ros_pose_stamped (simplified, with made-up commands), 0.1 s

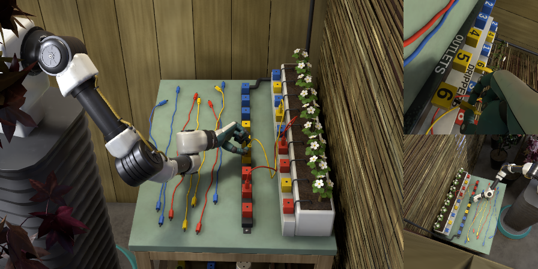R 297 -613 81, 7 -93 -35, 100 6 3, 2, tips 19 35 106, 21 57 108, 7 46 62, -10 43 56, -22 42 51. Base. Camera -962 -912 1242, 71 27 -65, 32 -95 -4
pose: {position: {x: 0.2970, y: -0.6129, z: 0.0813}, orientation: {x: 0.570, y: 0.593, z: -0.380, w: 0.423}}
gripper: {position: 0.0017}
thumb: {thumb_x: 0.0190, thumb_y: 0.0345, thumb_z: 0.1061}
index: {index_x: 0.0207, index_y: 0.0570, index_z: 0.1078}
middle: {middle_x: 0.0066, middle_y: 0.0455, middle_z: 0.0624}
ring: {ring_x: -0.0098, ring_y: 0.0428, ring_z: 0.0559}
little: {little_x: -0.0220, little_y: 0.0417, little_z: 0.0508}
base: {forward: 0.0000, left: 0.0000, turn_left: 0.000}

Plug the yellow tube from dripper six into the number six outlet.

pose: {position: {x: 0.2961, y: -0.6122, z: 0.0768}, orientation: {x: 0.570, y: 0.594, z: -0.380, w: 0.422}}
gripper: {position: 0.0000}
thumb: {thumb_x: 0.0206, thumb_y: 0.0436, thumb_z: 0.1020}
index: {index_x: 0.0209, index_y: 0.0476, index_z: 0.1017}
middle: {middle_x: 0.0066, middle_y: 0.0455, middle_z: 0.0625}
ring: {ring_x: -0.0100, ring_y: 0.0428, ring_z: 0.0560}
little: {little_x: -0.0215, little_y: 0.0416, little_z: 0.0507}
base: {forward: -0.0002, left: -0.0001, turn_left: 0.000}
